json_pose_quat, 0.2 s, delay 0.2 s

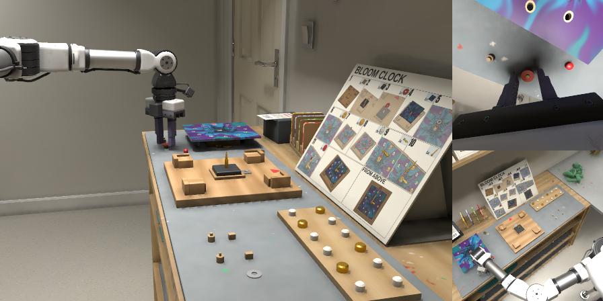R 612 489 855, 0 0 -100, 69 -72 0, 35. Base. Camera 589 -798 1182, 15 95 -27, 99 -15 0
{"arm": {"position": [0.612, 0.489, 0.855], "rotation": [0.001, -0.927, -0.374, -0.001], "gripper": 0.035}, "base": [0.000, 0.000, 0.000]}

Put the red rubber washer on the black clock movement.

{"arm": {"position": [0.612, 0.489, 0.853], "gripper": 0.013}}
